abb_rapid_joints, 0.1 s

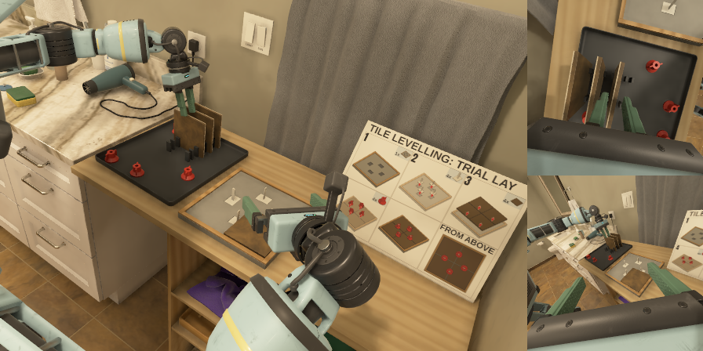R joints 69 52 -14 86 -60 84 -49, 541 -314 324, 23 92 -31, 97 -26 -4, 110. L joints 105 42 -76 61 -87 84 -48, 642 338 147, 12 -26 -96, -91 -41 0, 26. Torso joints 442. Base. Camera 202 -719 752, 47 66 -59, 85 -50 13
T_ROB_R: MoveAbsJ [69.4,52.2,-13.8,86.1,-59.5,83.7,-49.5], vmax, fine, tool0;
T_ROB_R: g_MoveTo 110.0;
T_ROB_L: MoveAbsJ [104.9,42.5,-76.3,61.0,-86.7,83.5,-48.4], vmax, fine, tool0;
T_ROB_L: g_MoveTo 25.5;
Set_torso [441.6];
Set_base [0.0,0.0,0.0];

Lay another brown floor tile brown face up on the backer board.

T_ROB_L: MoveAbsJ [103.3,41.7,-76.5,60.2,-87.2,81.6,-48.7], vmax, fine, tool0;
Set_base [0.0,-0.1,0.0];
